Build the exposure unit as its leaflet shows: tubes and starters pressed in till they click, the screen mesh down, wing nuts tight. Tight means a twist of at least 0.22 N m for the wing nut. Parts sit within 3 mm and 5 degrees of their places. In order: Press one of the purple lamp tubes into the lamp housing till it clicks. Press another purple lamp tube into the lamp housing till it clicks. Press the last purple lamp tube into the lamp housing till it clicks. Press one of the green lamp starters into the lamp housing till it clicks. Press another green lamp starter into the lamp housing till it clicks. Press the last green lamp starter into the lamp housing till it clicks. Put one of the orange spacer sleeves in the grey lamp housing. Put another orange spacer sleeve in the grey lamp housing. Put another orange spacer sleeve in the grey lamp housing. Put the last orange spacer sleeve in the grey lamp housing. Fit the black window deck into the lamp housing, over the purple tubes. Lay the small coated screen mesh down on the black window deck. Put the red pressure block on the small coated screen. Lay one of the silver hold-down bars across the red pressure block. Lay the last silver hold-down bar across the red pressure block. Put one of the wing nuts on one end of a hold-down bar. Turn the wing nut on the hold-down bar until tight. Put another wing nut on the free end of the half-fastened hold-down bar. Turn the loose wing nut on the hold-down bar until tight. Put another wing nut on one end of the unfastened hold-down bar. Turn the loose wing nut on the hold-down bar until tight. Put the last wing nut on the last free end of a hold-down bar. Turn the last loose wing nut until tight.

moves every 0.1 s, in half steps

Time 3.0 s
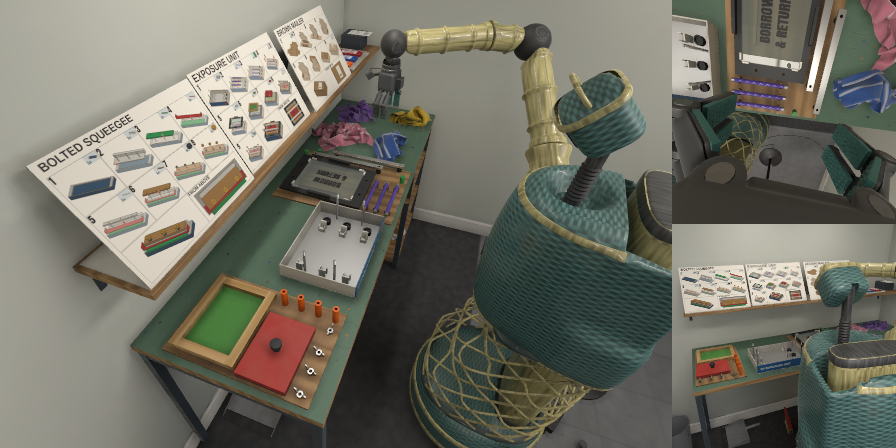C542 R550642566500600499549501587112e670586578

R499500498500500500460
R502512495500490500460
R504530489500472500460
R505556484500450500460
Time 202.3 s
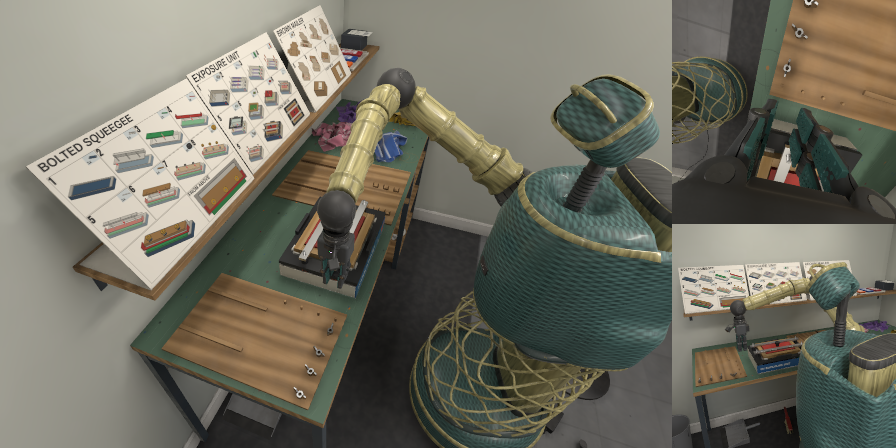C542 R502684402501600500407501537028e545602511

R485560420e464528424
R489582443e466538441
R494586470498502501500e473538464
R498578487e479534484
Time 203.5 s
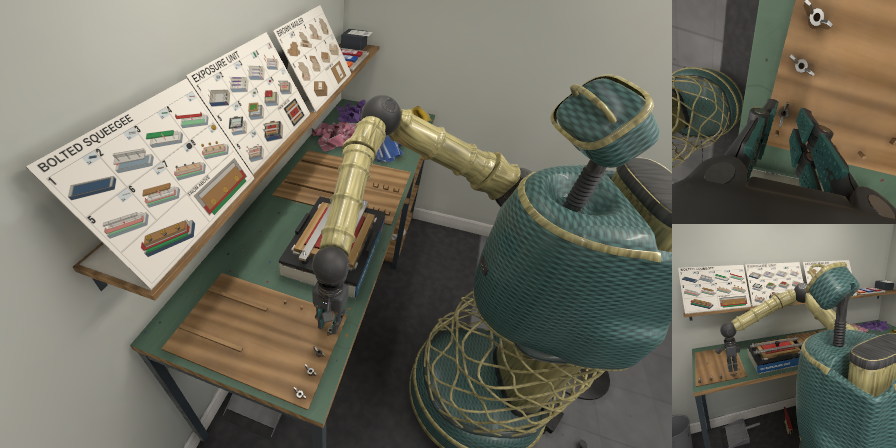C542 R499712388500600500408500538028e535614496

hold
hold
hold
R500516500
R501532502
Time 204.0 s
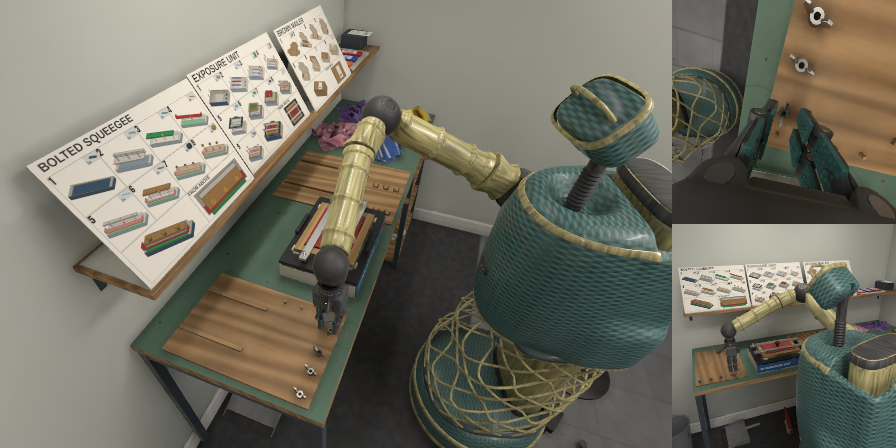C542 R499713389500600500408500538028e535614496

R500536500
R502528499e492516497
R502520499e494514501
R500516500e496508497
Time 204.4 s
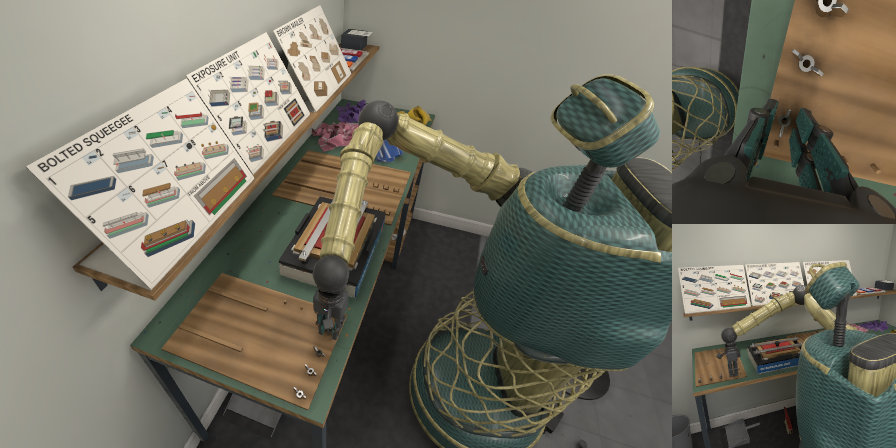C542 R499720389500600500408500538028e533618495

R500512500e498504496
R500506500e499502498
R500504500e499502498
R500502500500500500472e498504501
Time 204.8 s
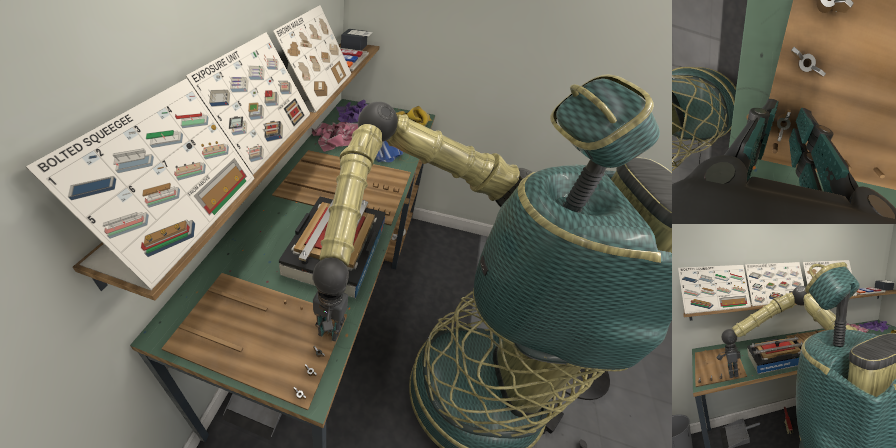C542 R499721389500600500408500538028e533618494

hold
hold
hold
hold
hold
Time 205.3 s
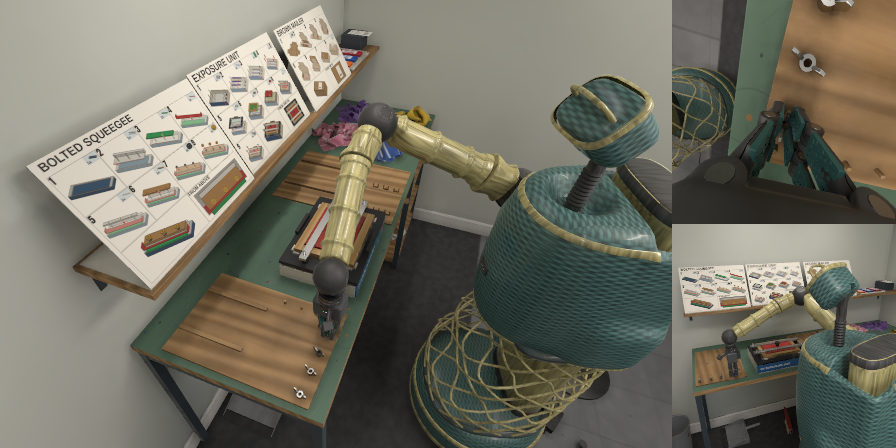C542 R499722389500600500408500538012e533619495

R502478499
R500454500
R500426500e516468510
R500406500e520462513
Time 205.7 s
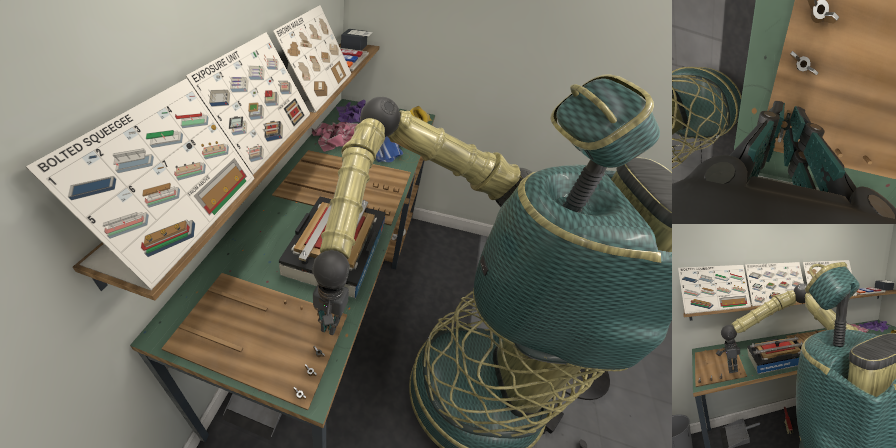C542 R499712389500600500408500538012e535614496

R499396503e524456513
R502396508e526456516
R503406528e527462531
R501418551e530466552
